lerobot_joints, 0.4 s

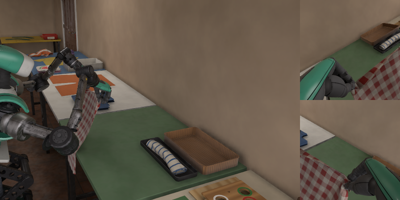R joints 85 52 -35 116 77 -90 49, 519 -143 256, -1 32 -95, 98 18 6, 0, tips 14 43 125, 20 54 127, 4 51 126, -12 47 122, -28 49 109. L joints 89 43 -40 114 72 -93 54, 523 91 257, -1 -31 -95, -98 19 -5, 0, tips 14 -43 124, 17 -51 126, 3 -47 126, -13 -47 121, -28 -49 109. Torso joints 150. Base. Camera 68 -1526 768, 44 83 -33, 89 -46 3
{"right_j1.pos": 85.4, "right_j2.pos": 51.9, "right_j3.pos": -35.3, "right_j4.pos": 115.7, "right_j5.pos": 77.5, "right_j6.pos": -90.2, "right_j7.pos": 48.6, "right_grip.pos": 0, "right_thumb_x.pos": 14.1, "right_thumb_y.pos": 42.7, "right_thumb_z.pos": 125.4, "right_index_x.pos": 19.6, "right_index_y.pos": 53.8, "right_index_z.pos": 126.5, "right_middle_x.pos": 4.2, "right_middle_y.pos": 50.8, "right_middle_z.pos": 126.0, "right_ring_x.pos": -12.5, "right_ring_y.pos": 47.1, "right_ring_z.pos": 122.1, "right_little_x.pos": -27.8, "right_little_y.pos": 49.1, "right_little_z.pos": 109.4, "left_j1.pos": 89.1, "left_j2.pos": 42.8, "left_j3.pos": -40.1, "left_j4.pos": 114.2, "left_j5.pos": 71.6, "left_j6.pos": -92.7, "left_j7.pos": 53.9, "left_grip.pos": 0, "left_thumb_x.pos": 14.0, "left_thumb_y.pos": -43.0, "left_thumb_z.pos": 124.3, "left_index_x.pos": 17.2, "left_index_y.pos": -51.0, "left_index_z.pos": 125.6, "left_middle_x.pos": 2.6, "left_middle_y.pos": -47.0, "left_middle_z.pos": 125.5, "left_ring_x.pos": -12.6, "left_ring_y.pos": -46.8, "left_ring_z.pos": 121.4, "left_little_x.pos": -27.9, "left_little_y.pos": -49.3, "left_little_z.pos": 109.5, "t1.pos": 149.6, "forward.pos": 0.0, "left.pos": 0.0, "turn_left.pos": 0.0}

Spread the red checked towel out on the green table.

{"right_j1.pos": 81.4, "right_j2.pos": 46.8, "right_j3.pos": -41.6, "right_j4.pos": 106.5, "right_j5.pos": 61.7, "right_j6.pos": -78.3, "right_j7.pos": 44.1, "right_grip.pos": 0, "right_thumb_x.pos": 18.5, "right_thumb_y.pos": 72.7, "right_thumb_z.pos": 112.0, "right_index_x.pos": 19.5, "right_index_y.pos": 33.5, "right_index_z.pos": 118.0, "right_middle_x.pos": 4.8, "right_middle_y.pos": 41.7, "right_middle_z.pos": 121.4, "right_ring_x.pos": -12.5, "right_ring_y.pos": 47.5, "right_ring_z.pos": 122.0, "right_little_x.pos": -27.8, "right_little_y.pos": 49.8, "right_little_z.pos": 109.4, "left_j1.pos": 86.0, "left_j2.pos": 39.5, "left_j3.pos": -47.3, "left_j4.pos": 104.6, "left_j5.pos": 57.0, "left_j6.pos": -80.3, "left_j7.pos": 49.4, "left_grip.pos": 0, "left_thumb_x.pos": 18.0, "left_thumb_y.pos": -69.1, "left_thumb_z.pos": 111.8, "left_index_x.pos": 19.8, "left_index_y.pos": -35.2, "left_index_z.pos": 119.3, "left_middle_x.pos": 4.8, "left_middle_y.pos": -39.0, "left_middle_z.pos": 121.2, "left_ring_x.pos": -12.6, "left_ring_y.pos": -47.6, "left_ring_z.pos": 121.9, "left_little_x.pos": -27.8, "left_little_y.pos": -49.3, "left_little_z.pos": 109.5, "t1.pos": 150.6, "forward.pos": 0.0, "left.pos": 0.0, "turn_left.pos": 0.0}
